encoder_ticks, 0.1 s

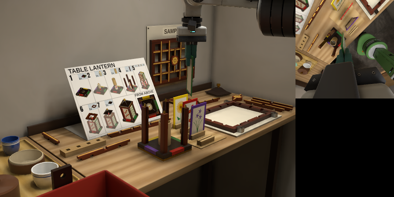R joints 117 91 -84 127 94 -94 88, 537 -391 316, 0 0 -100, -98 -21 0, 6. Torso joints 521. Base. Camera 529 757 511, 13 -95 -28, -99 -14 0
3376,3083,1095,3489,3121,973,3052,6,521,0,0,2048

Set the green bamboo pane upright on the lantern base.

3325,3078,1089,3476,3113,974,2839,0,519,0,0,2048
